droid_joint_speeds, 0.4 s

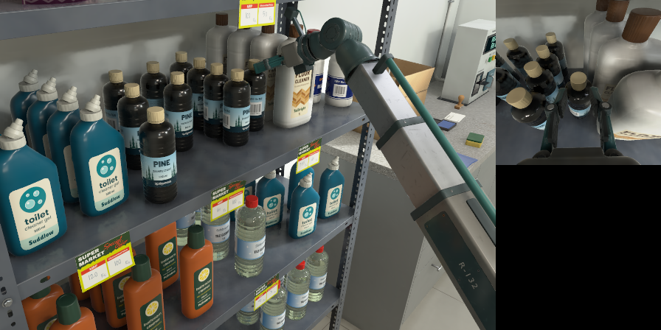R joints 20 122 132 132 22 -63 -21, 826 -205 1452, 89 3 -46, 3 -100 0, 39. Torso joints 680. Base. Camera 107 663 1756, 59 -66 -46, -74 -68 3

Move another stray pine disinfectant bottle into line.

[-0.03, -0.04, 0.020, 0.020, -0.02, 0.05, 0.02, 0.59, 0.000, 0.000, 0.000, 0.000]
